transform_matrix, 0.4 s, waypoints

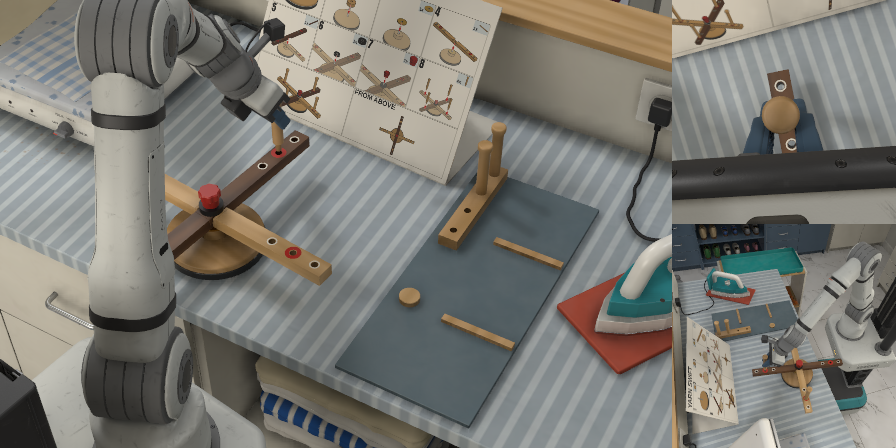R 566 220 153, 50 -5 -87, -10 -99 0, 17. Camera -427 -718 1261, 55 45 -70, 62 -78 -2
matrix: 0.861 -0.101 0.498 0.566 -0.089 -0.995 -0.048 0.220 0.501 -0.003 -0.866 0.153; gripper: 0.017

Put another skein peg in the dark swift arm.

matrix: 0.861 -0.101 0.499 0.567 -0.088 -0.995 -0.048 0.221 0.501 -0.003 -0.865 0.145; gripper: 0.000
